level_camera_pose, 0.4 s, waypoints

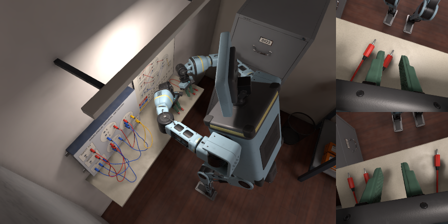R 176 1256 969, 36 89 -27, -59 -1 -81, 31. L 86 1287 851, 46 85 -25, -47 -1 -89, 26. Base. Camera 1346, 1 84 54, 100 -1 0
R544814492536589473441499419031 L521822463546585475453499411026 B500500500

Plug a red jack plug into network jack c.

R544815493538588470439499421034 L522825464549584477458499409026
